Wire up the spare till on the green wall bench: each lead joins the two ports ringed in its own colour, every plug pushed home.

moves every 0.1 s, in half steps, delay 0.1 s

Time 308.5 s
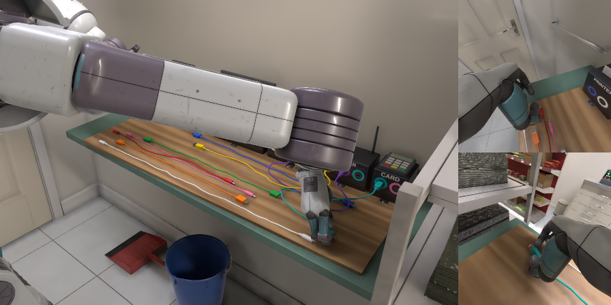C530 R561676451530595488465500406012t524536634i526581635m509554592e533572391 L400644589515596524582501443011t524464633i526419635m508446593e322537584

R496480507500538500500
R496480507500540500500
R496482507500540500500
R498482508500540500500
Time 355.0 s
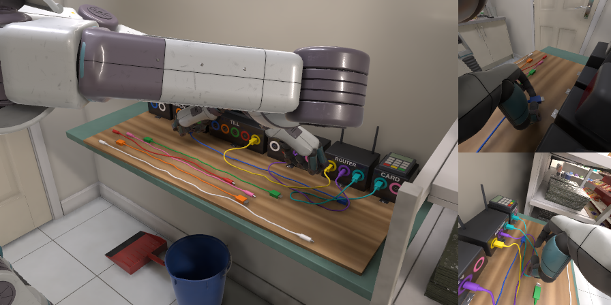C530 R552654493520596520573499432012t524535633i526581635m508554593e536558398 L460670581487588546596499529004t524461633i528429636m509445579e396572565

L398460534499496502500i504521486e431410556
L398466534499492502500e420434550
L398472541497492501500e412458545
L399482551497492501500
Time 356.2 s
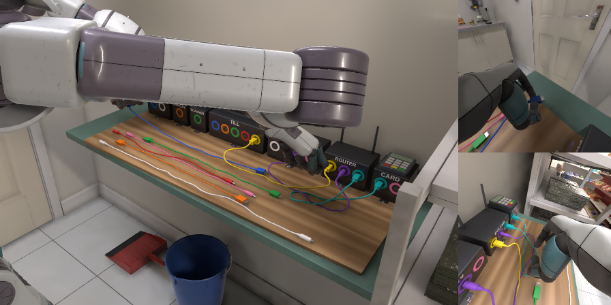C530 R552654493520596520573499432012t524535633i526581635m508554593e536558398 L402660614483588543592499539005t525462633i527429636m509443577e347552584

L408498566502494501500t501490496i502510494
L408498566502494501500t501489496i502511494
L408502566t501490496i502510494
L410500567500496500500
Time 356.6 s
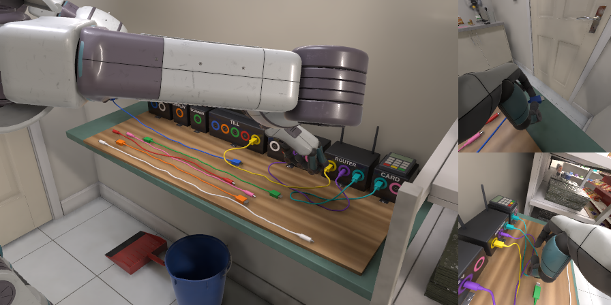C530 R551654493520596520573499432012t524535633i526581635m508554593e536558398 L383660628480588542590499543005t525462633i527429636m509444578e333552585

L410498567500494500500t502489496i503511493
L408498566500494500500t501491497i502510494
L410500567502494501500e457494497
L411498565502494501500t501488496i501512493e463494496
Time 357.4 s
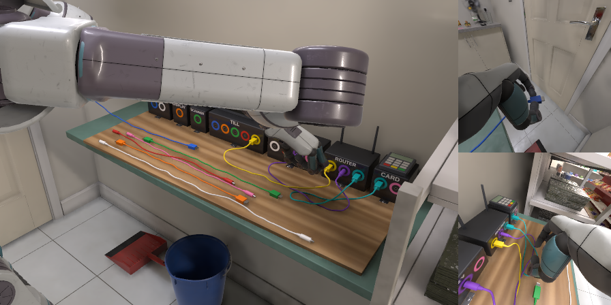C530 R551654493520596520573499432012t524535633i526581635m508554593e536558398 L349659652478588541588500548004t525461633i532430636m509444578e317551583

L581500456502524501500t503482492i499518488
L586500452502534501500t503486494i503515491
L584502451500538500500t502489496i503512493m500500499
L581504451500538500500e523486505
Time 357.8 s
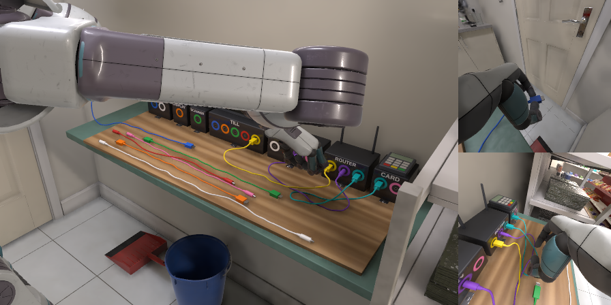C530 R552654493520596520573499432012t524535633i526581635m508554593e536558398 L365659644485588545595500531004t526462633i531430636m509444578e321550584

L580504453500538500500t502486494i498514491m500499500e524490503
L582504454498538499500t502484493i500516489m500500501e513510501
L585500453499538497500t503482492i500518488e512514500
L581506451500540500500t504480491i498520487
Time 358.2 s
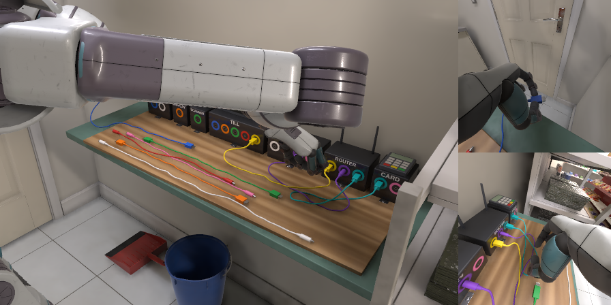C530 R552654493520596520573499432012t524535633i526581635m508554593e536558398 L382660635498588547600499505004t525461633i532430636m509444578e325550584

L581504451500540500500i502519487
L582500454500538500500
L582502454498538499500t502479490i504520487
L581506456498538499500t502482492i504517489m500500499
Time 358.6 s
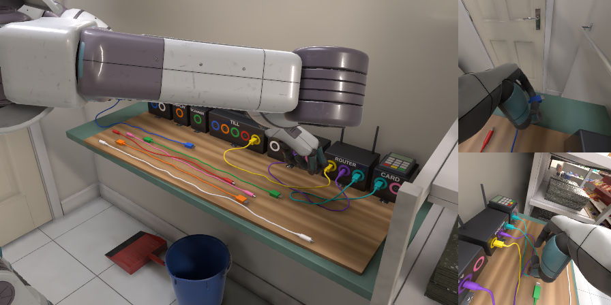C530 R552654493520596520573499432012t524535633i526581635m508554593e536558398 L401660624512588545597500474005t527462633i527429636m509444578e332550585

L580510465501538498500t501486494i503514492
L575516473501534498500t501490496i502510494m500499499e542498500
L560524494500530500500i502511494
L542526512498524499500t501487495i502513492
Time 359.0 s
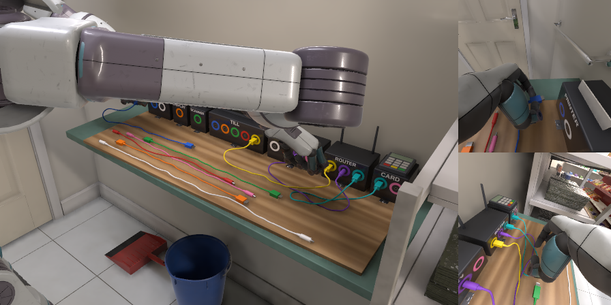C530 R551654493520596520573499432012t524535633i526581635m508554593e536558398 L416663618522588542589500454005t526462633i528429636m509444577e340550585

L520522512498514499500t502485494i503515491m500500501
L505510508t502483492i504517489
Li503516490
Lt501488495i501513492m500500499
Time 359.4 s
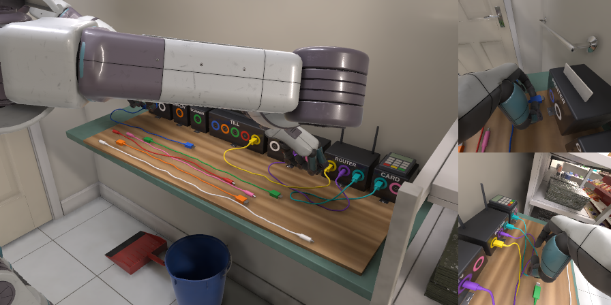C530 R552654493520596520573499432012t524535633i526581635m508554593e536558398 L420666620526588539584499446005t526462633i528430636m509444578e341551585

Lt501490496i502510494
hold
L500500500m500500501
hold
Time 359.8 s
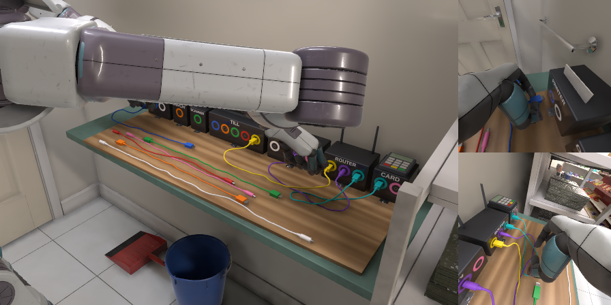C530 R552654493520596520573499432012t524535633i526581635m508554593e536558398 L420666620526588539584499446005t526462633i527429636m509444578e341551585

hold
R479500508500504500500 L502508513504514505500
R458502519500510500500e498504538 L507514523505524510500e497512498
R447504526500522500500t501505498i501495498m500500499 L510514525504518509500t501489496i502511494m500501500e494520499
R448502527498532499500t500501500i500499500m500500501 L513504522t501487495i503513493e494520499
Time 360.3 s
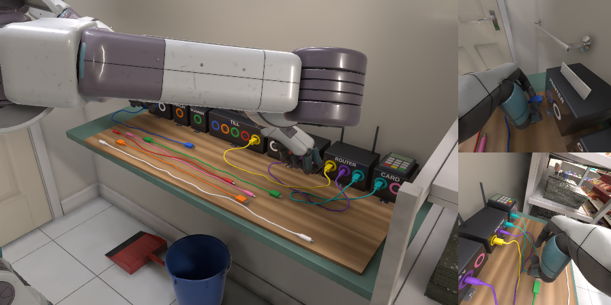C530 R546655495520596519570500429012t524536633i526581635m508554593e535559404 L421668622526589538578504438005t526462633i527429636m509443578e341553584

R449506525497538501500t500503499i500497499m500500499 L508502514t501488495
R453506523499538502500t501509497i501491497m500500497e490512571 L506500509t501491496i502510494
R451504522500538500500t500500501i500500501m500500501e488496573 L505498503501502498500
R451502522500538500500t500503499i500496499m500500499e487488574
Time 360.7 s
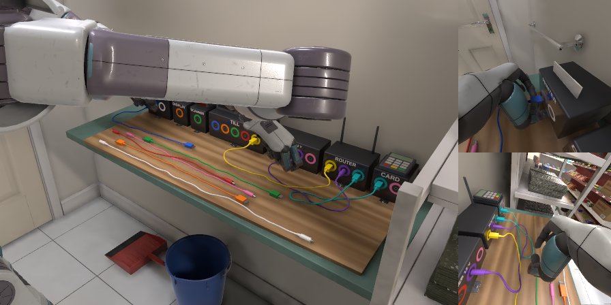C530 R536656500524596513549499413002t525542631i527574633m508554591e533562418 L422668625526589538578505437005t526462633i529429636m509444578e341555584

R450502524500538500500t499495502i499505502m500500502e486488573
R452504525499538502500e483488570 L499502502t501489496i501511494
R454504526499538502500t500497502e482488568 Lt501490497i501510495
R453504523499538502500e481486566
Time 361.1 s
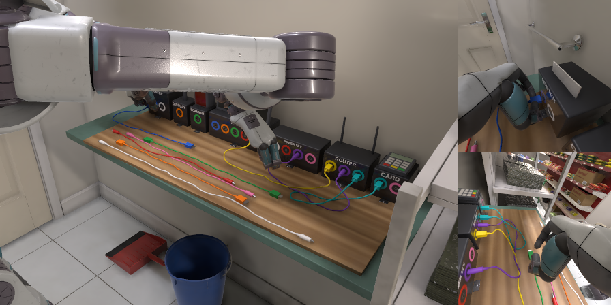C530 R526656504527596507524500403007t524539632i526578635m509554592e530559432 L422668625526588538577504437005t525462633i527430636m509444578e340555584

R451504522499538502500e480486563 Lt502489496i502511494
R453502523500538500500e479486557 Li502510494
R453502523500538500500e478484555 Lt502490496
R453504523499538502500e479484553
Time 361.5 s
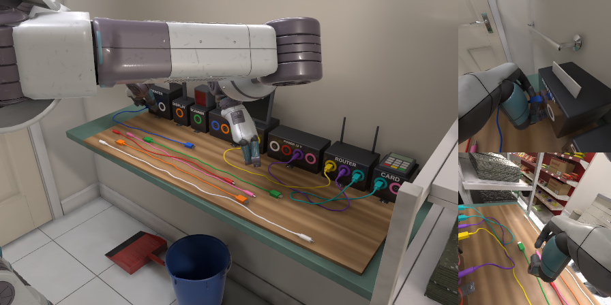C530 R516657508528596499498500400008t524538633i526578635m509554593e526556444 L422668625526588539577504437005t525462633i527429636m509444578e340555584

R453504523499538502500e480488549 Lt502489496i502511494
R453504523500538500500e482500538 Lt501490497i502510495
R453502523502538501500e483512527
R453504523501538503500 Lt501489496i502511494
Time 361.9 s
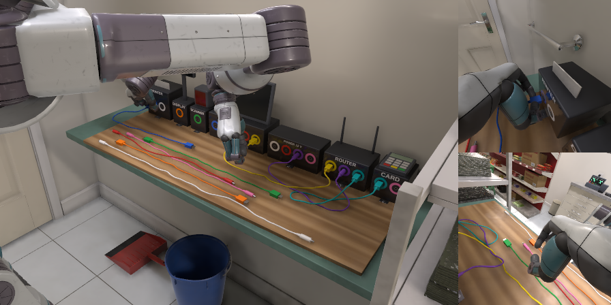C530 R507657513527596491471499404008t524538633i526578635m509554593e522556453 L422668625526588538577504437005t525462633i527429636m509444578e340555584

R453506523501538503500 Lt502490496
R454508521500538500500 Li502510494
R456514522500538500500
R460520520502538501500
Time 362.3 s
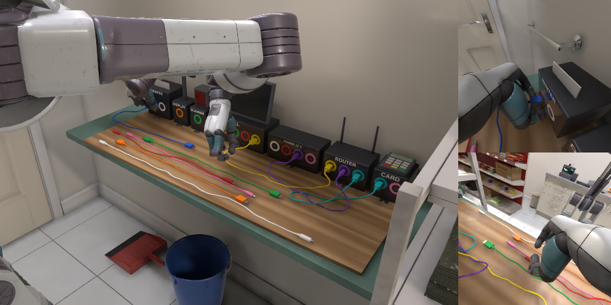C530 R497658517524596484446499416008t524538633i526578635m509554593e520561456 L423668625526588538577504437005t526462633i527429636m509444578e341555584

R472528516502536501500
R483534508502532501500
R493526503502518501500
hold
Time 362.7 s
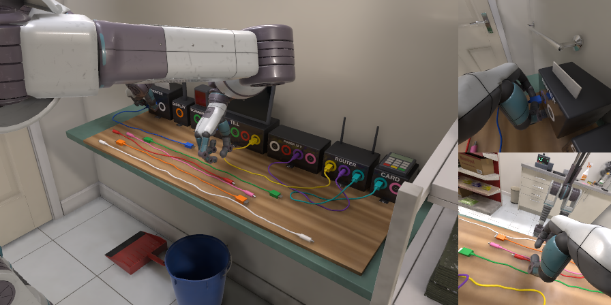C530 R491664520519596479427499431008t524538633i526578635m509554593e518566456 L422668625526588538577504437005t526462633i527429636m509444578e341555584

hold
R500500500500500500500 Lt501489496i502511493
Lt501490496i502510494
hold
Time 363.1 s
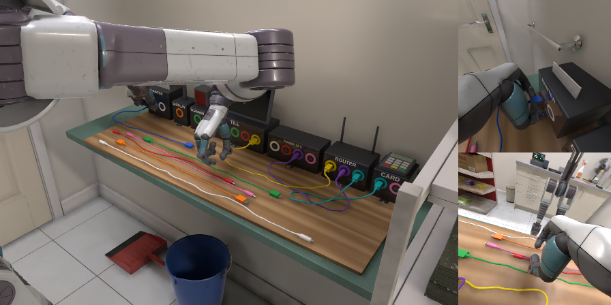C530 R491665520518596479427499432008t524538633i526578635m509554593e518566456 L422668625526588538577504437005t526462633i527429636m509444578e341555584

Lt501490497
L498500499500496500500
L497502501503492499500
L496502502504492498500
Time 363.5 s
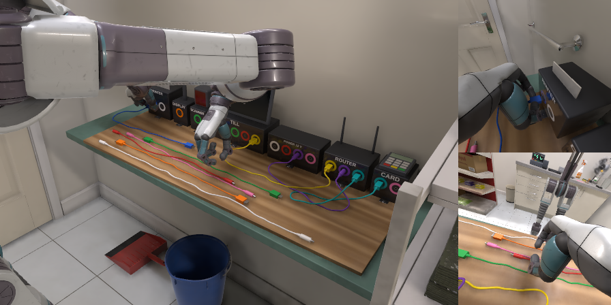C530 R491665520518596479427499432008t524538633i526578635m509554593e519566456 L422668625526588539578504438005t525462633i527429636m509444578e341555584

hold
L501500503
L504500505
L506500506
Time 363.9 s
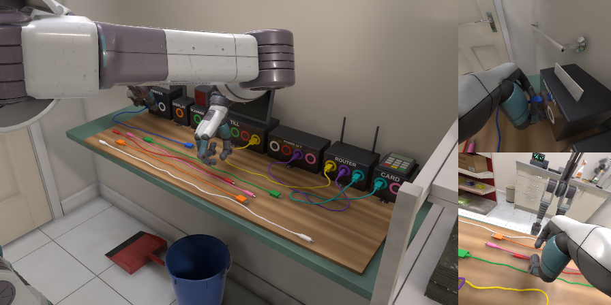C530 R491665520518596479427499432008t524538633i526578635m509554593e519566456 L422668626526587541580505440005t525462633i527430636m509444578e341556584

L507500507
L507500507t502488495i503512493
Lt503486494i503514492
Lt503484493i503516490
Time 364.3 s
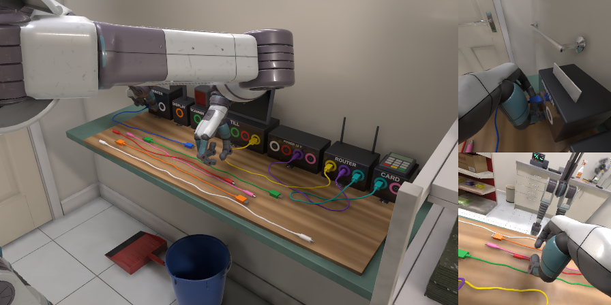C530 R491665520519596479427499432008t524538633i526578635m509554593e518566456 L422668627526588541580505440005t525462633i528429636m509444578e342556584

Lt503482493i502518489
Lt504480491i503520487
L509500508t504476489i504524484
L513500513t504475488i504524483
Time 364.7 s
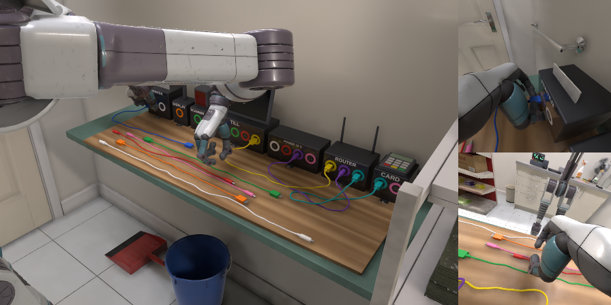C530 R491665520519596479427499432008t524538633i526578635m509554593e519566456 L422668627526587541580504440004t524462633i528429636m509444578e342556584

L516502517
L516502519
L514502516t504475486
hold
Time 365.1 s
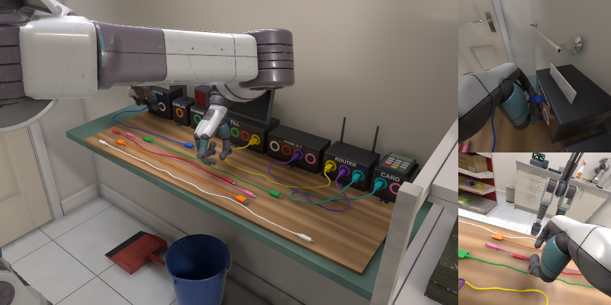C530 R491665519519596479427499432008t524538633i526578635m509554593e519566456 L424668628526587541580505440004t523461633i527429636m509444578e343556584

L510502511
L504502505
L503502502
L503502502
